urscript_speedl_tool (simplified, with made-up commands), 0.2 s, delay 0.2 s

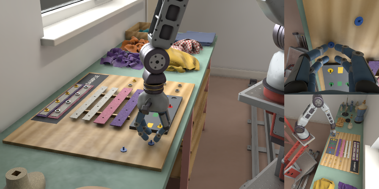R 36 543 913, 0 100 0, -96 0 29, 15, tips 18 -16 146, 18 15 146, -18 15 147, -18 -15 147. Base. Camera 581, 0 41 91, 100 0 0

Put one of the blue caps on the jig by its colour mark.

speedl(in_tool([0.000, 0.001, 0.009, 0.00, 0.00, 0.00]), a=5)
rq_move(242)
set_thumb([0.000, 0.020, 0.000])
set_index([0.000, -0.019, 0.001])
set_middle([0.000, -0.015, 0.000])
set_ring([0.000, 0.020, 0.000])
set_base([0.000, 0.000, 0.00])
